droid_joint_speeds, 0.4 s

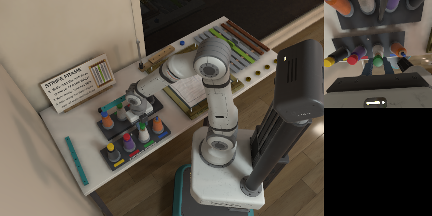R joints 11 7 133 0 41 38, 406 -68 950, 0 0 -100, -76 -66 0, 29. Torso joints 469. Base. Camera 213 562 1998, 9 -57 -82, -99 -10 -4

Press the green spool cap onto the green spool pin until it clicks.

[0.01, 0.02, 0.00, 0.00, -0.02, -0.01, 0.99, 0.000, 0.000, 0.000, 0.000]
